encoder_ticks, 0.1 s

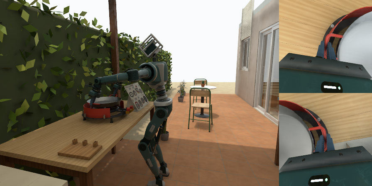R joints 81 -2 -88 92 -124 94 93, 444 101 180, 42 -1 -91, -1 -100 0, 10. L joints 90 91 -98 100 -95 58 10, 447 510 174, 42 -1 -91, -1 -100 1, 10. Torso joints 431. Base. Camera -362 1671 471, 31 -94 -16, -95 -31 -3
2972,2026,1043,3096,642,3117,3104,10,3073,3086,933,3189,963,2705,2163,10,431,0,0,2048

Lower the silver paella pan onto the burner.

2972,2023,1042,3092,642,3116,3103,30,3073,3085,934,3189,963,2706,2165,30,432,0,0,2048
